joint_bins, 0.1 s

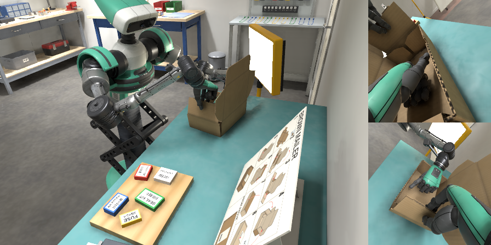R joints 83 40 -52 93 98 -86 -35, 526 -100 129, 1 0 -100, 11 99 0, 0, tips 16 35 124, 24 48 125, 7 49 124, -10 41 57, -21 40 52. L joints 59 31 -42 90 88 -80 -53, 523 57 -15, 2 -12 -99, 4 99 -12, 0, tips 57 -103 75, 19 -28 84, 4 -34 83, -9 -30 85, -23 -32 79. Torso joints 188. Base. Camera 972 -897 616, -48 70 -53, 84 54 -5

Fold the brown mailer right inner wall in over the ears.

129 126 128 127 128 128 129 0 128 128 128 128 128 128 128 128 128 128 128 128 128 128 128 128 128 128 128 128 128 128 0 128 128 128 129 126 127 128 128 128 128 128 128 128 128 128 128 128 128 128
